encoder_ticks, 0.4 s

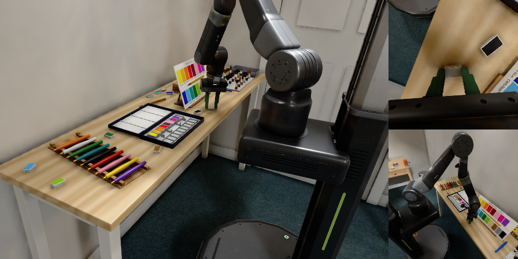R joints 37 54 101 0 24 -153, 359 -310 20, 0 0 -100, 90 43 0, 31. Torso joints 480. Base. Camera 98 857 497, 24 -86 -45, -95 -31 7
2473,2664,3201,2048,2324,309,31,480,0,0,2048

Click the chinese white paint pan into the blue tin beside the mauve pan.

2461,2625,3209,2048,2355,352,0,480,0,0,2048
